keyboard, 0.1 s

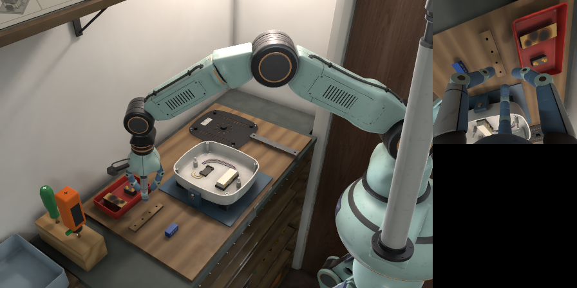R -203 795 817, -6 100 1, -12 -2 99, 33, tips 0 -28 147, 20 11 147, -19 11 147. Base. Camera 892, 0 61 79, 100 0 0

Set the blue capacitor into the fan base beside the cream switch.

> d12 s15 q8 l1
